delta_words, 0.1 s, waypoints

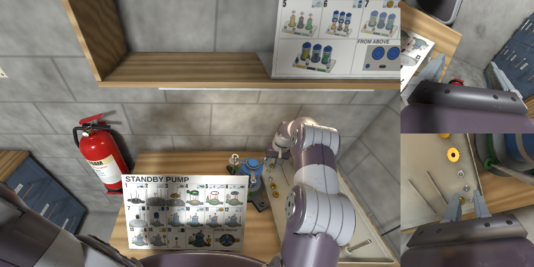R 341 692 508, 0 100 1, -99 -1 16, 29. L -383 589 118, 1 100 0, -96 1 -28, 94. Base. Camera 767, 0 69 72, 100 0 0

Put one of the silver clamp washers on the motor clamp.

R left 1 down 1 cw 1 L down 1 tipaway 0 B500500500
